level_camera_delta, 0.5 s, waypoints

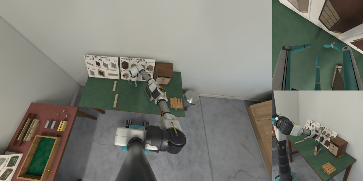R -38 1140 586, 0 100 0, 99 0 -10, 54, tips 0 -34 199, 28 16 199, -29 17 199. Base. Camera 1180, -1 92 40, 100 1 0

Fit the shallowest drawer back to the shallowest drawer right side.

R491501501500500499501t500499500i499500500m501500500 B500624504
